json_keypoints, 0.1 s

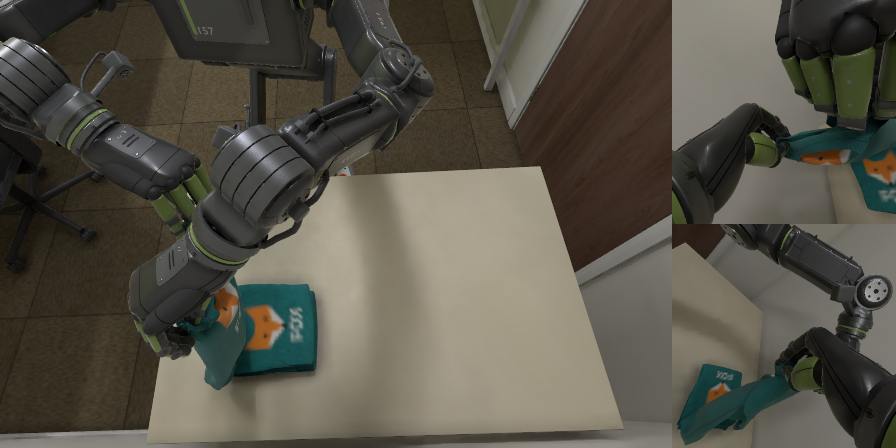R 540 98 352, 34 22 -92, 9 96 26, 0, tips 10 53 118, 20 56 125, 2 60 127, -13 52 122, -27 53 109. L 668 129 351, 29 -2 -96, -43 89 -15, 0, tips 13 -47 121, 22 -58 125, 3 -59 125, -13 -54 122, -28 -55 109. Base. Camera 734 324 780, -43 -10 -90, -13 99 -4
{"right": {"points": [500.0, 71.8, 461.7, 539.4, 88.1, 349.0, 541.1, 107.3, 354.2], "thumb": [9.8, 52.5, 117.9], "index": [20.2, 55.8, 124.6], "middle": [2.3, 59.7, 126.7], "ring": [-12.8, 51.5, 122.1], "little": [-27.4, 53.4, 109.2]}, "left": {"points": [633.0, 131.5, 465.9, 663.3, 138.2, 349.5, 671.9, 120.4, 352.4], "thumb": [12.9, -47.0, 121.2], "index": [21.6, -57.6, 124.9], "middle": [2.8, -59.3, 125.1], "ring": [-12.7, -53.6, 121.6], "little": [-27.8, -55.2, 109.1]}, "base": [0.0, 0.0, 0.000]}

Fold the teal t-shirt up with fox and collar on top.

{"right": {"points": [501.8, 53.6, 480.7, 541.8, 70.8, 368.5, 543.5, 90.0, 373.8], "thumb": [20.5, 77.8, 101.4], "index": [19.9, 33.7, 113.5], "middle": [5.1, 44.4, 118.9], "ring": [-12.7, 51.2, 122.0], "little": [-27.3, 53.4, 109.2]}, "left": {"points": [633.9, 113.1, 485.5, 665.1, 120.1, 369.4, 673.7, 102.3, 372.4], "thumb": [20.9, -80.5, 99.2], "index": [19.7, -36.3, 115.2], "middle": [4.4, -46.2, 119.3], "ring": [-12.7, -53.5, 121.6], "little": [-27.7, -55.2, 109.1]}}
